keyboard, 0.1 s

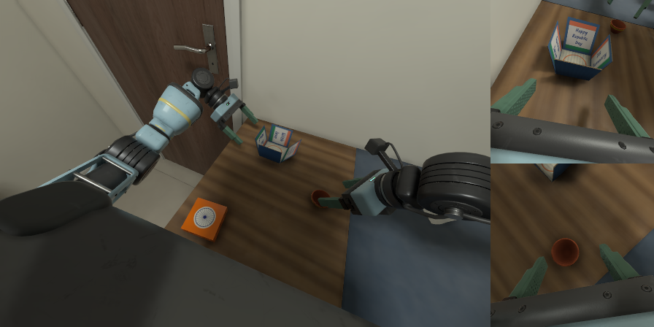R 234 379 194, -25 88 40, 85 0 53, 84. L 6 389 445, 70 61 -36, -47 1 -89, 110. Base. Camera 447, 0 80 61, 100 0 0

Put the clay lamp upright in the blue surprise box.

R> a2 s5
